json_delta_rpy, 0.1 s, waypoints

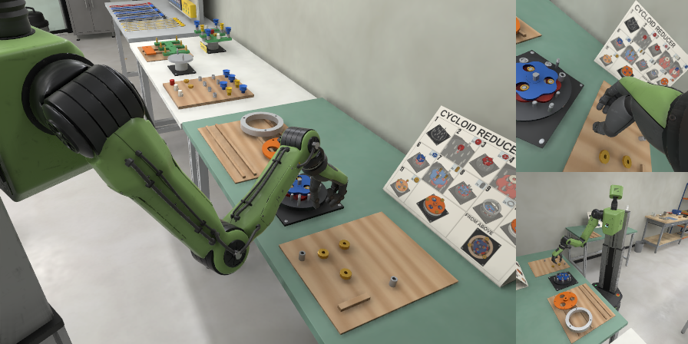R 553 -291 946, -7 0 -100, 89 -44 -6, 26, tips 15 26 124, 23 67 125, 7 67 125, -10 40 66. Base. Camera -163 -653 1570, 64 52 -56, 64 -77 2

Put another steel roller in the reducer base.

{"arm": {"position": {"x": -13.2, "y": -31.3, "z": 1.4}, "rotation": {"roll": -0.5, "pitch": 0.5, "yaw": -6.2}, "thumb": {"thumb_x": 0.2, "thumb_y": -0.1, "thumb_z": 0.0}, "index": {"index_x": 0.0, "index_y": 0.1, "index_z": 0.0}, "middle": {"middle_x": 0.0, "middle_y": 0.1, "middle_z": 0.0}, "ring": {"ring_x": -0.1, "ring_y": 0.0, "ring_z": -0.7}}}
